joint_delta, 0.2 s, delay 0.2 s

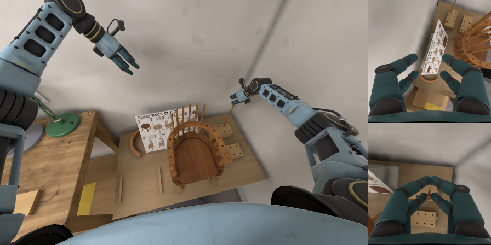R joints 58 48 -64 56 76 -51 82, 651 -411 336, 47 9 -88, 18 -98 -1, 0, tips 19 -5 131, 19 8 131, -19 10 132, -19 -12 132. L joints 93 26 -70 51 98 -88 48, 646 140 616, 17 -45 -88, -93 -37 0, 42, tips 18 29 131, 19 -29 131, -19 -29 131, -19 29 131. Torso joints 806. Base. Head -8 54. Camera 127 -11 895, 57 -8 -81, -14 -99 0

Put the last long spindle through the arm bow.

R525529511550493452526500t500502499i500496498m500492497r500508497 L500499500499500500500501t500501500i500500500m500499500r500500500 B500500500
